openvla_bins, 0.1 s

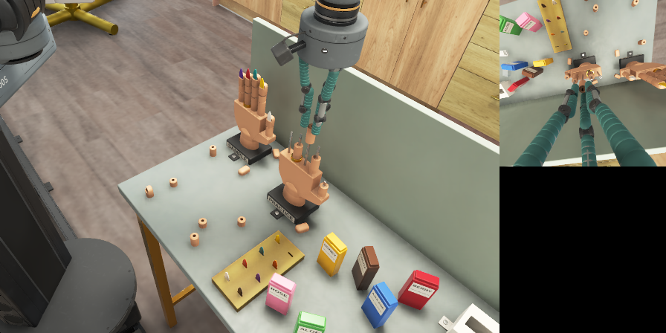R 118 -82 696, -4 71 71, -94 -26 21, 16. Base. Camera 682, 4 -70 -71

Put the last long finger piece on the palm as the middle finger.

128 132 132 128 128 128 21 128 128 128
